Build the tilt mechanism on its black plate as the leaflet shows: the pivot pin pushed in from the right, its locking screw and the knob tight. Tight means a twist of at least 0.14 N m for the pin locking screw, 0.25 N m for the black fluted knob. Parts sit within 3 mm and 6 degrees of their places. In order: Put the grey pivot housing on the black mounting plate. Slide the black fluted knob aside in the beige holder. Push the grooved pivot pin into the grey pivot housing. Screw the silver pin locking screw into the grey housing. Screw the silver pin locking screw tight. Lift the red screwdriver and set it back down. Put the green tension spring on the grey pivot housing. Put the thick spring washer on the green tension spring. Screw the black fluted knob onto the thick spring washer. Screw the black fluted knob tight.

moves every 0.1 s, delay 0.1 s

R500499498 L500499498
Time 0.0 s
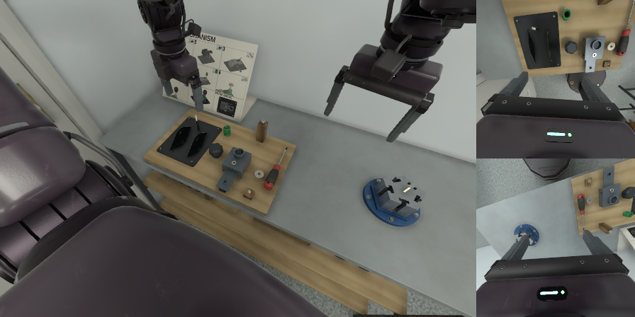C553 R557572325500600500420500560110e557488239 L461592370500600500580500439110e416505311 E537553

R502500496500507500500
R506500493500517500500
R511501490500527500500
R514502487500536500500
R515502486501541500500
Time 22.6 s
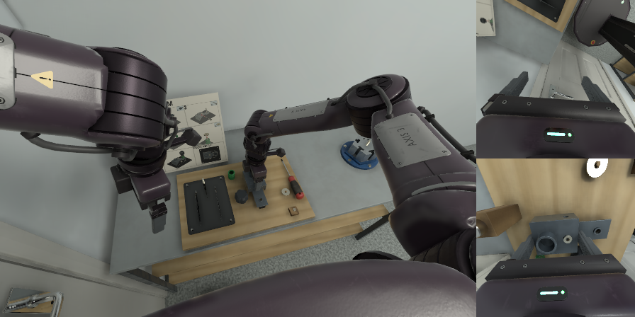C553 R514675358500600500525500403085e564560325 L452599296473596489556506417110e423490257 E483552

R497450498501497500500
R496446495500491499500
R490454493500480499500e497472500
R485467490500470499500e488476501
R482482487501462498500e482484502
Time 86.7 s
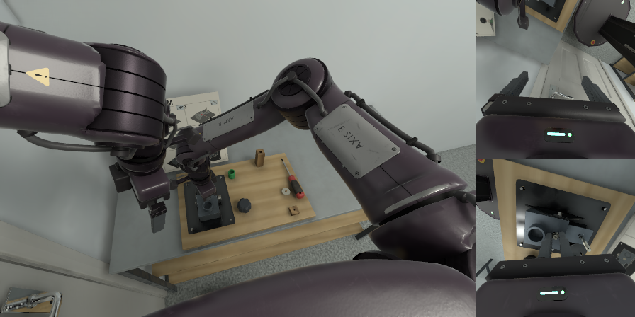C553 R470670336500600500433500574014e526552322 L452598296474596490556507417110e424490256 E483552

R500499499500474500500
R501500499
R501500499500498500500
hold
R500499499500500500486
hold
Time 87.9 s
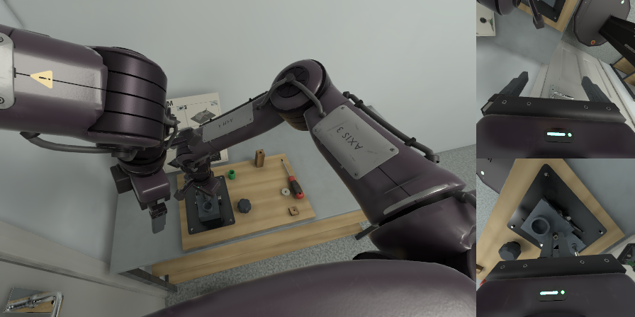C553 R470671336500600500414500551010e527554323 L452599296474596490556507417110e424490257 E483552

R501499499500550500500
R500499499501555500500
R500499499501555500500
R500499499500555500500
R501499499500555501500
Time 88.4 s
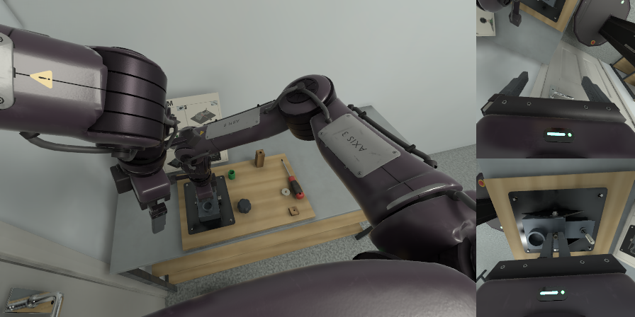C553 R470671336501600500492500600010e532563323 L452599296474596490556507417110e424490257 E483552

R501499499500554501500
R501499499500554500500
R501499499500555500500
R500499499500555500500
R500499499500555500500
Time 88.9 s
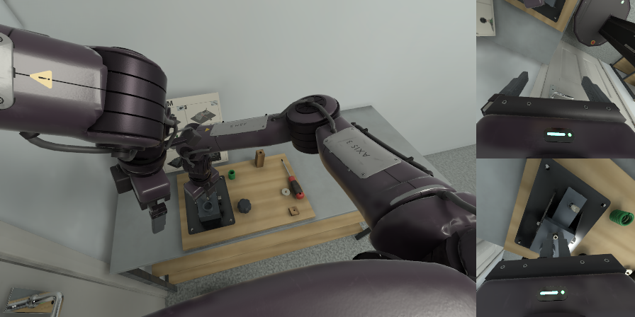C553 R470671336500600500582500558010e536572322 L452599296474596490556506417110e424490257 E483552

R501499499500554500500
R501499499500554500500
R501499499500555500500e500510497
R500499499500555500500e497502499
R500499499500555500500e498500499
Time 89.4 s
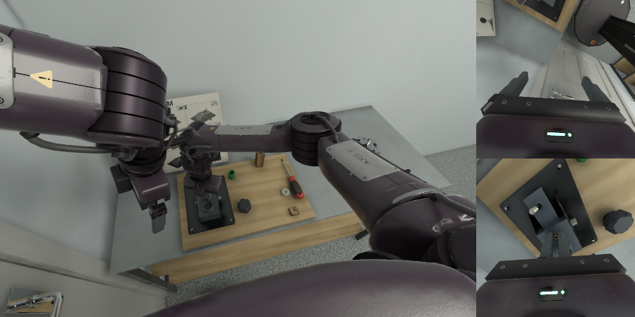C553 R470671336500600499591500459010e538577321 L452599296474596490556506417110e424490257 E483552

R500499499500555500500e498501499
R500499499500555500500e498500500
R500499499500554500500
R501499499500554500500e498500500
R501499499500555500500
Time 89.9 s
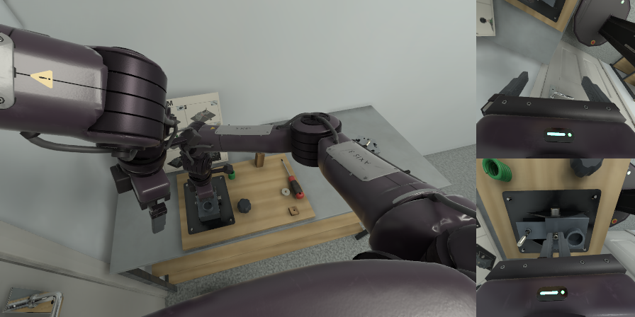C553 R470671336500600500511500401010e538578321 L452598296473596490556506417110e424490257 E483552

R501499499500555500500e496500500
R500499499500555500500e497498500
R500499499500554500500e497499500
R500499499500552500500
R500499499500538500500
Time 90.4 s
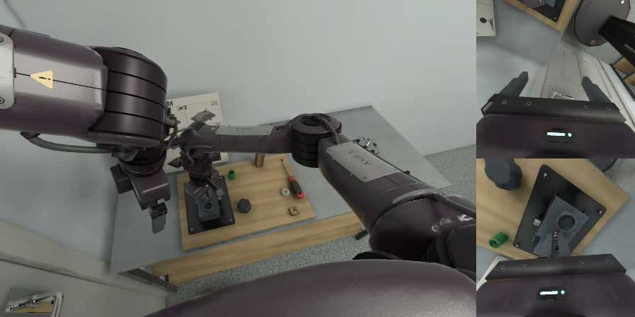C553 R470671336500600500420500440010e538579321 L452598296473596490556506417110e424490257 E483552

R501499499500518500500
hold
hold
R501499499500500500510
R501499499500500500505
hold
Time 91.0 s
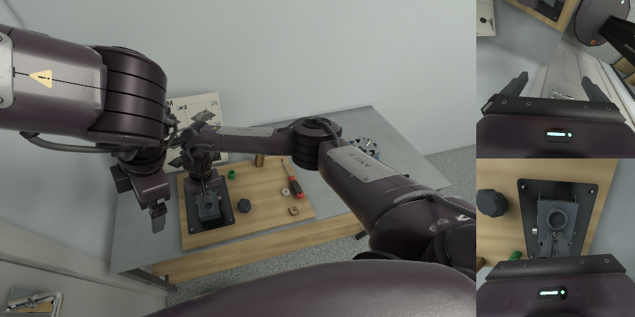C553 R470671336500600500408500462010e539580320 L452598296474596490556507417110e424490257 E483552

hold
hold
hold
R500500499501497500500
R500500499501478500500
R500499499500458500500
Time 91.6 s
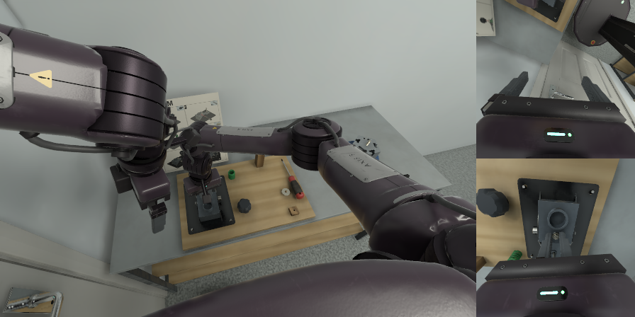C553 R470671336500600500410500456015e539579320 L452598296474596490556507417110e424490257 E483552

R500499499500450500500e494486504
R500499499500449500500
R500499499500448500500
R501499498500448500500
R501499499500448500500
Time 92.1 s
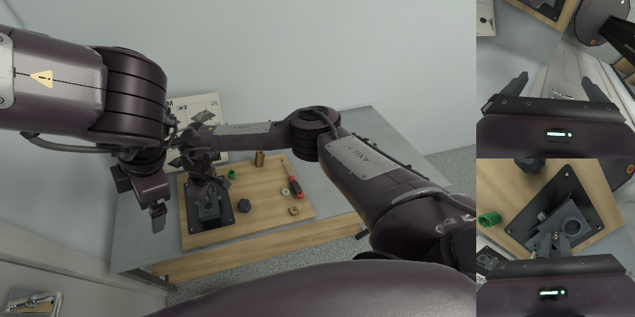C553 R470671336500600500484500401015e537573322 L452598296474596490556507417110e424490257 E483552

R501499499500448500500e493485502
R501499499500448500500
R500499499500448500500
R500499498500448500500e489485501
R500499499500448500500
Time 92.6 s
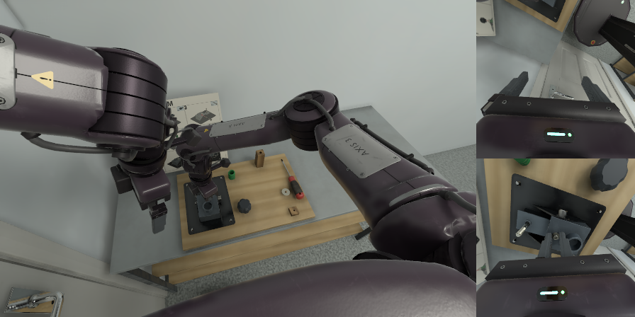C553 R470671336500600499574499432015e533565323 L452599296473596490556506417110e424490257 E483552

R501499500500448500500
R501499499500449500500
R501499499500449500500
R500499499500448500500e487484497
R501499499500448501500e490487499
